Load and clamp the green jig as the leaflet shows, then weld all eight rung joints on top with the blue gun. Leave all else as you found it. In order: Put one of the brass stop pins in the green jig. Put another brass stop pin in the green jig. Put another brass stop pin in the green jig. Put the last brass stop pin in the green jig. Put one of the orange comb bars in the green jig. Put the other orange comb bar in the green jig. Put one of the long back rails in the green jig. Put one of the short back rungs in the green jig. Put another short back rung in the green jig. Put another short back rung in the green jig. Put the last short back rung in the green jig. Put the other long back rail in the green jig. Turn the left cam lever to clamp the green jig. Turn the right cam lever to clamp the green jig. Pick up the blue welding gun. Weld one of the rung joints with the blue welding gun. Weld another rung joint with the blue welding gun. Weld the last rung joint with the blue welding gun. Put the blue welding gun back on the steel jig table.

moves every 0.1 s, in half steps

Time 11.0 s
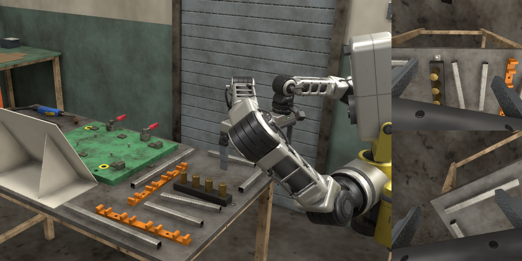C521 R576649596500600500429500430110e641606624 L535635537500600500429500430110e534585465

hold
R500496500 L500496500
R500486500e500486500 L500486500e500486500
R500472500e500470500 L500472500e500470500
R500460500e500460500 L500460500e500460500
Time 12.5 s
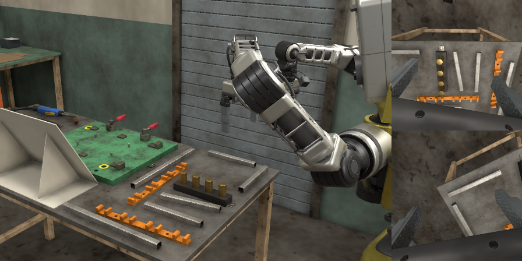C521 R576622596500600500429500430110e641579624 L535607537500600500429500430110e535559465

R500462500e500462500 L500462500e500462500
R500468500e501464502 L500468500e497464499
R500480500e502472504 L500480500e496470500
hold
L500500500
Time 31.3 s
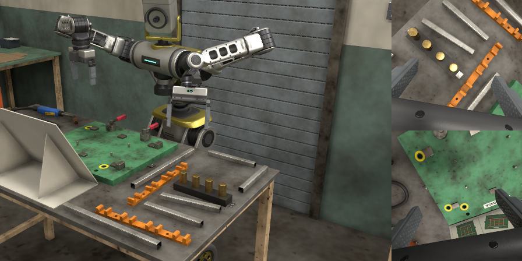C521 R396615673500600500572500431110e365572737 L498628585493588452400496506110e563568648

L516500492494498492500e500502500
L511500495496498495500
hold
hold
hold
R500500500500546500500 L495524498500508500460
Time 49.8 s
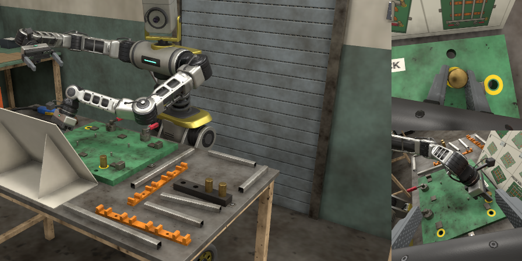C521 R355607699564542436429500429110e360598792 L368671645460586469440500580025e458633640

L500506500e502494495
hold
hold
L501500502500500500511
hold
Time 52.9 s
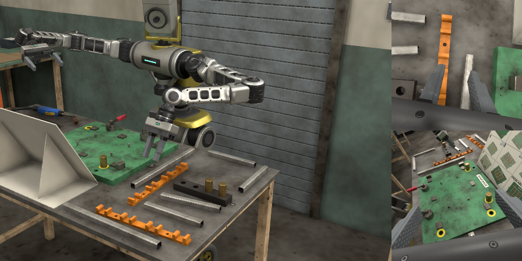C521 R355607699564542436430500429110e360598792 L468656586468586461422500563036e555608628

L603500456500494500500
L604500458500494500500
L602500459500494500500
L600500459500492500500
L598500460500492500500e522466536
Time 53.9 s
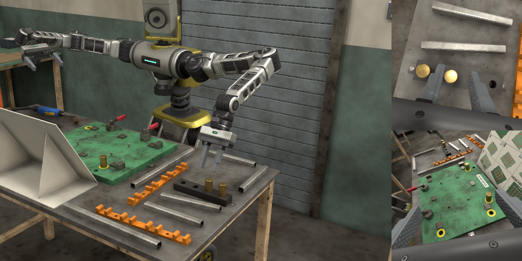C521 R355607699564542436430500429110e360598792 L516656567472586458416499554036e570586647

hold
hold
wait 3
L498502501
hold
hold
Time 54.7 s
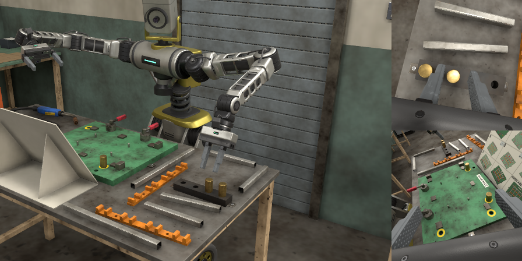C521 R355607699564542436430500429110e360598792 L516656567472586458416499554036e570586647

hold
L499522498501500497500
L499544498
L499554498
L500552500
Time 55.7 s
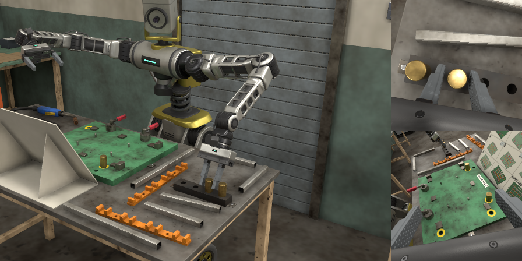C521 R355607699564542436430500429110e360598792 L515671567473587458416500554036e567590642

L500500500500500500465
hold
hold
hold
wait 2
L500472500
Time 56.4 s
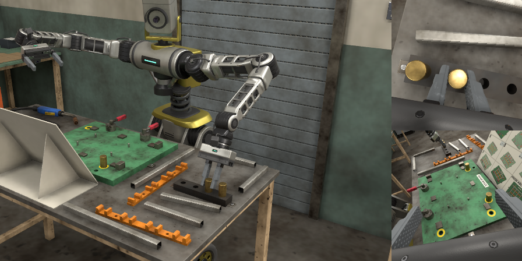C521 R355607699564542436430500429110e360598792 L515671567473587458416500554025e567590642

L496442502
L476422509500504500500
L450424521500510500500
L425450533500514500500
L406480540500516500500
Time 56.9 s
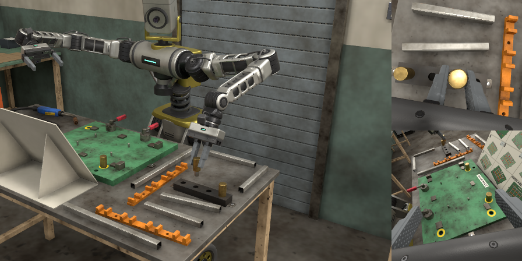C521 R355607699564542436430500429110e360598792 L503654572470587461421500561025e568587644

L396496542500518500500
L395496545500518500500
L395496545501518502500
L397496544499518503500
L397496544498520501500
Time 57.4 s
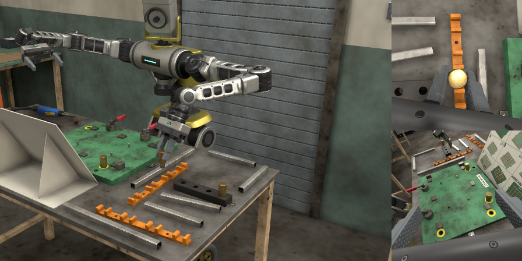C521 R355607699564542436430500429110e360598792 L474654584464587466432500573025e561599633

L398496546500520500500
L399496548501518502500e432566455
L399494548501518502500e422558457
L400494550500518500500e415554460
L400496551500518500500e409546466
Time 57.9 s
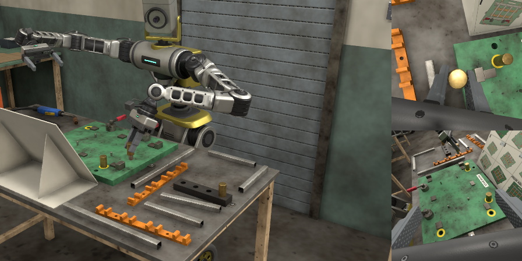C521 R355607699564542436429500429110e360598792 L446653597458587473446500584025e542617621

L402496555498518501500
L403496557499518503500
L403496557501518502500
L406496558500518500500
L407496561500520500500
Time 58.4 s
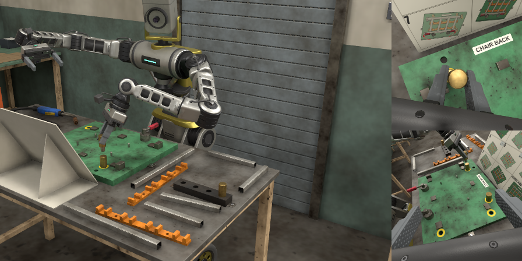C521 R355607699564542436430500429110e360598792 L419652613454587481462500592025e515626616

L407494561500520500500
L408494563500518500500
L409496565501518502500
L410496567501518502500
L413494568499518503500
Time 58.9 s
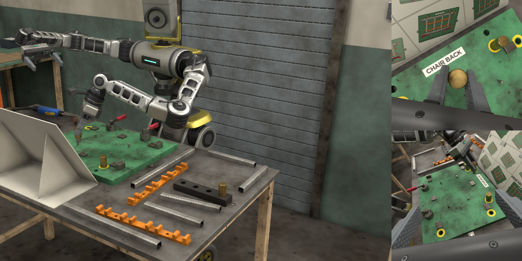C521 R355607699564542436430500429110e360598792 L394651631452587489479500598025e489628619

L413494570498518501500
L413494568500518500500
L413496568501518502500
L413498570501518502500
L415504569501518502500
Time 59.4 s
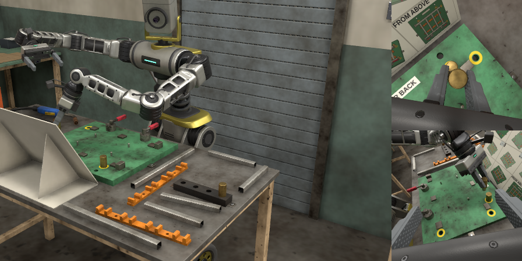C521 R355607699564542436430500429110e360598792 L370651650451587498496500600025e465624630

L420514564501518502500
L436536548500514500500
L459554530500508500500
L481554516501504502500
L494540505
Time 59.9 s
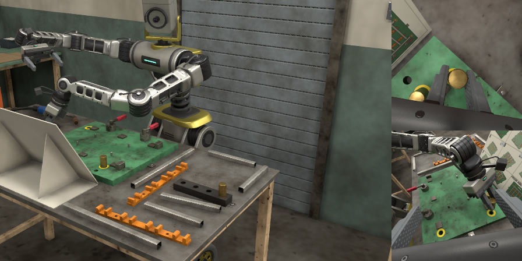C521 R355607699564542436430500429110e360598792 L357661659451587503505500600025e454625641

L500520500
hold
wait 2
L500500500
L500502500
L500510500
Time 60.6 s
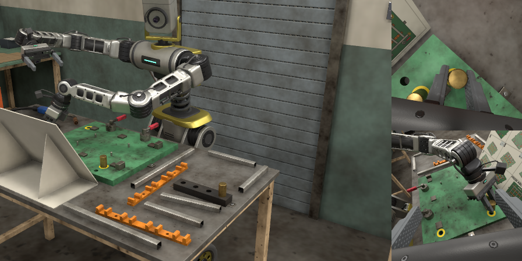C521 R355607699564542436430500429110e360598792 L357664659450587503505500600025e454627642

L502518499498500501500
L502522499
L500518500
L500516500
L500518500
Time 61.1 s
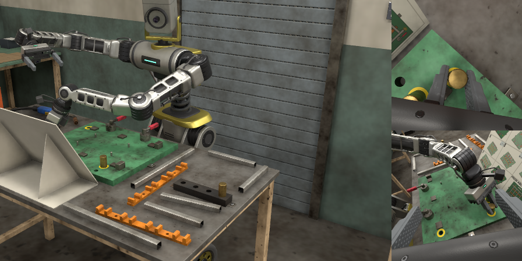C521 R355607699564542436430500429110e360598792 L357669660450587502505500600025e455629642

L500516500
L500512500
L500506500
hold
hold
L500502500500500500511
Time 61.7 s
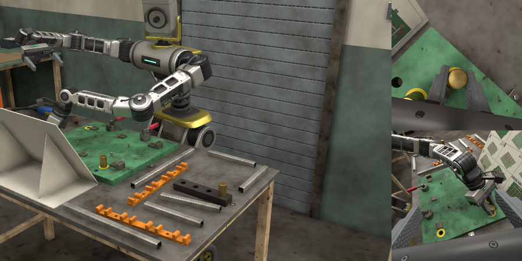C521 R355607699564542436430500429110e360598792 L357672660450587502505500600025e455630643

hold
hold
L500500500
L500484500
L500458500
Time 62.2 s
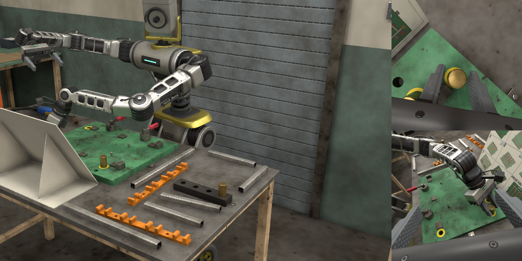C521 R355607699564542436430500429110e360598792 L357669659450587502505500600036e455630642

L505430496
L512412492500498500500
L534420479500494500500
L564450461500488500500
L584478449502484499500
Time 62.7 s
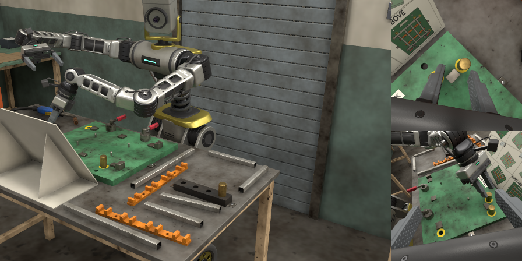C521 R355607699564542436430500429110e360598792 L367651653449586499499501600036e459623634

L593496445502484499500e576522446
L594504442499484498500e582524453
L594508442499482498500
L595506444502482499500
L595506444502484499500
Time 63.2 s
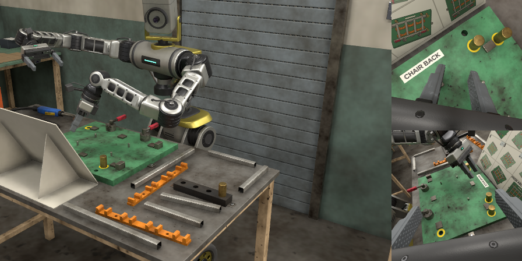C521 R355607699564542436430500429110e360598792 L393651638450586491483500598036e482628621

L594506442501484497500
L594506442499482498500
L595506444499482498500
L593506445502484499500
L593504445502484499500
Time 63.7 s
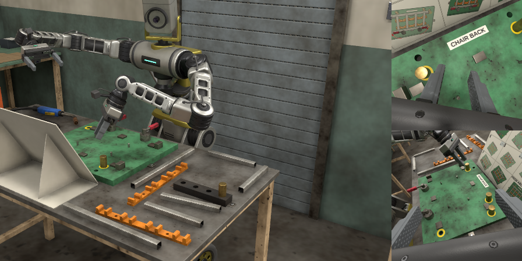C521 R355607699564542436430500429110e360598792 L419652623452586484467500594036e509628616

L595504444499484498500
L595504444499482498500
L593504443500482500500
L593504445500484500500
L593504445500484500500
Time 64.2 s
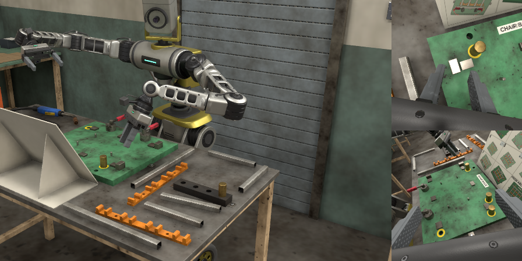C521 R355607699564542436430500429110e360598792 L445653607456586476452500588036e538620620

L593504445500484500500
L594504442500482500500
L594502442500482500500
L593502445500484500500
L593502445501484497500
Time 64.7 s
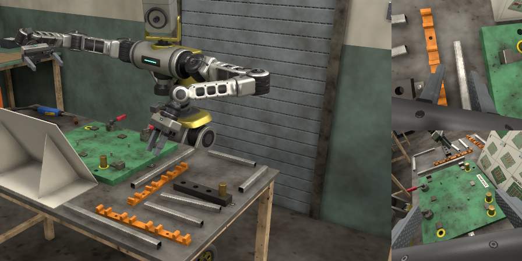C521 R355607699564542436430500429110e360598792 L471654592460586469439500579036e560602632

L595504444501482497500
L595504444500484500500
L595502444498484501500e525458539
L594502447500482500500
L594504447500482500500
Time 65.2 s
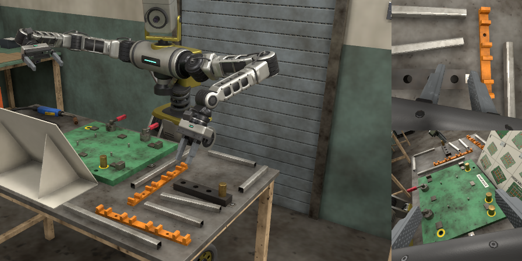C521 R355607699564542436430500429110e360598792 L495655578465586464428500569036e568588643

L595504444499484498500
L595504444500484500500
L589502449500484500500
L578502454499486498500
L561502465500488500500
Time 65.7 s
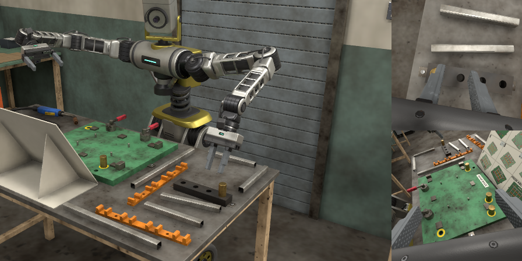C521 R355607699564542436430500429110e360598792 L521656563471586459418500557036e569585646

L544502475500492500500
L528500485499496498500
hold
L502500499500498500500
hold
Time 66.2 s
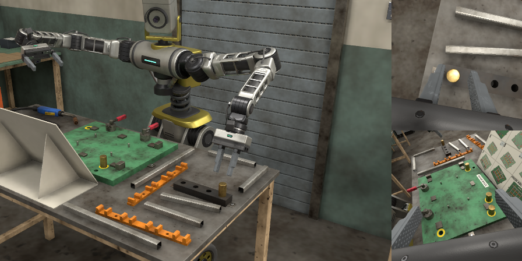C521 R355607699564542436430500429110e360598792 L526656560473586458416500554036e569586646

hold
hold
L499524498
L498546496
L500556496
L501552497
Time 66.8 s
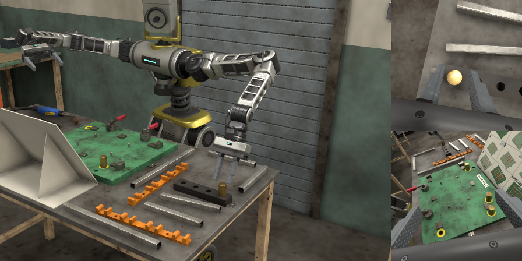C521 R355607699564542436430500429110e360598792 L526662560473586458416500554036e568588644

L500544500
L500534500
L500518500
hold
hold
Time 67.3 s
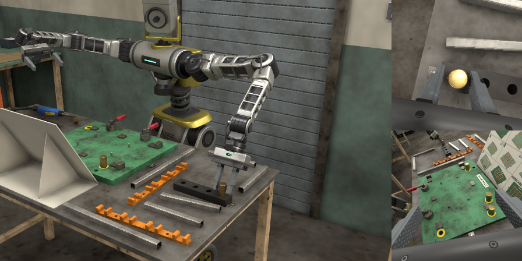C521 R355607699564542436430500429110e360598792 L526671560473586458416500554036e567590641

L500500500502502499465
hold
L500500500500500500500
L500500500
hold
hold
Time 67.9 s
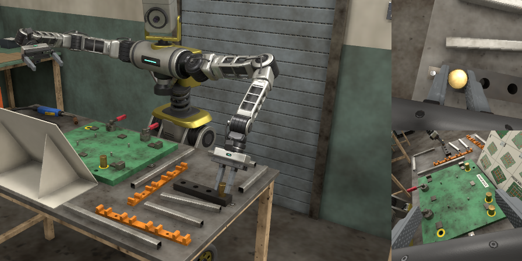C521 R355607699564542436430500429110e360598792 L526671560473587458416500555025e567591641

L500472500
L496442502
L476424509498504501500e512486521
L451428519500510500500e510492517
L425454529500514500500e501498502
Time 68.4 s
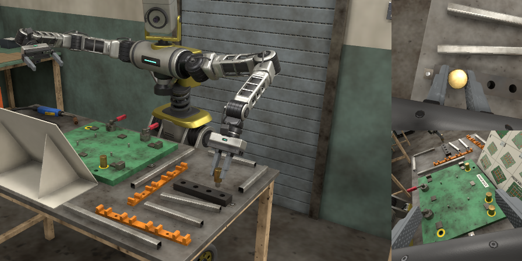C521 R355607699564542436430500429110e360598792 L521657562471587459418500558025e569588645

L407484537500518500500e492504488
L398502541501520502500
L398502541501518502500
L396502542500518500500
L396502542500520500500
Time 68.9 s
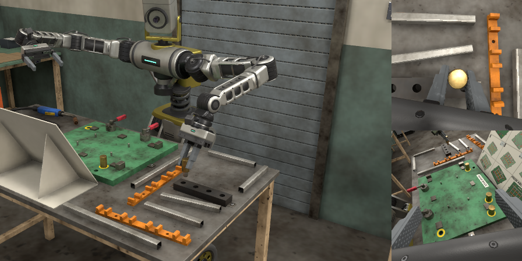C521 R355607699564542436430500429110e360598792 L494656573465587465429500571025e565592639

L398502541501520502500
L399502543501520502500
L399502548498520501500
L401502549498520501500
L404502554501520502500
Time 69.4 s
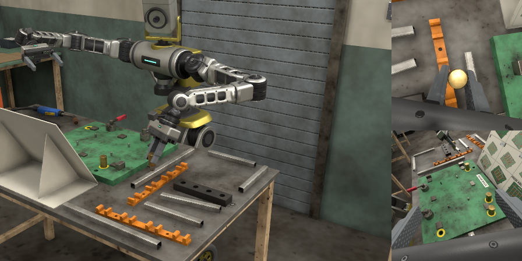C521 R355607699564542436430500429110e360598792 L466657585459587472444500583025e555608628

L407502561501520502500
L412500566500520500500e439542469
L416502571500520500500
L419502576500520500500
L423502581500520500500
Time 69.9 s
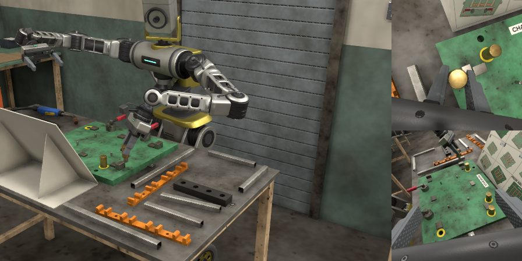C521 R355607699564542436430500429110e360598792 L444658601454587479459500591025e538620620

L426502583501518502500
L430502586501518502500
L435502588500518500500
L439500591500518500500
L443502595500518500500
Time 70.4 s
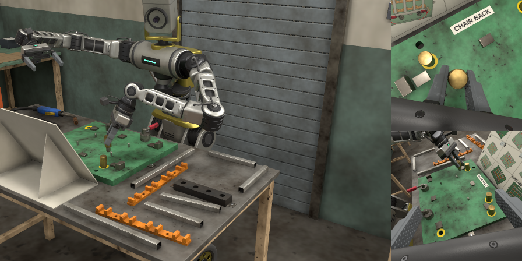C521 R355607699564542436430500429110e360598792 L422658627451587489477500597025e517630617

L446502596500518500500
L451500598501518502500
L454500599501518502500
L457502600500518500500
L457502602500516500500
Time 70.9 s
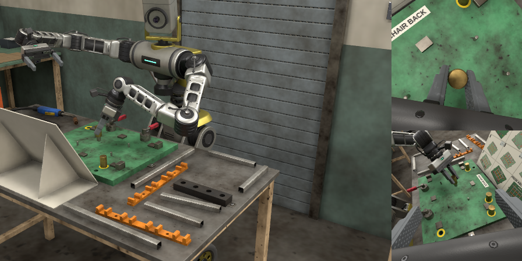C521 R355607699564542436430500429110e360598792 L409659655450587497494500600025e495636621

L457502602500516500500
L459500601500516500500
L459500601500516500500
L460500603501516502500
L459502601501516502500
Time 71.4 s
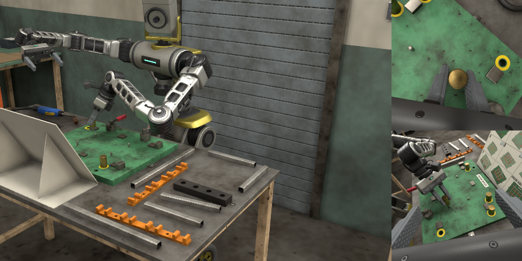C521 R355607699564542436430500429110e360598792 L397660683450587504509500600025e472638632

L460502598502518499500
L463502590500516500500
L470504578501512502500
L478510552501508502500
L489516529
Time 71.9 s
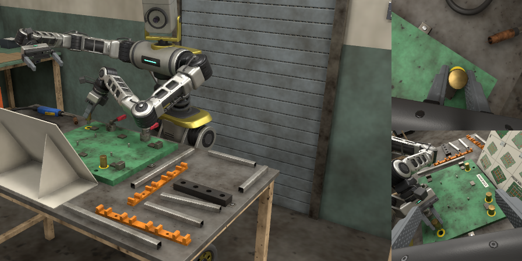C521 R355607699564542436430500429110e360598792 L388662705451587511522500598025e457637645

L496512511500502500500
L499504503
hold
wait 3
L502498499
hold
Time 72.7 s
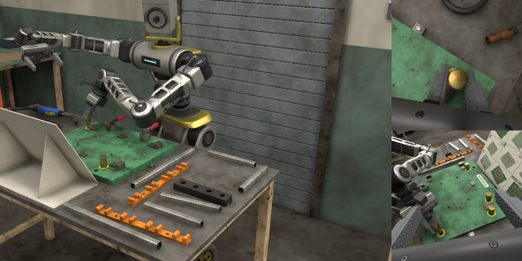C521 R355607699564542436430500429110e360598792 L387663706451587511523500597025e457638646

hold
hold
L501510502
L501520502
L501522502
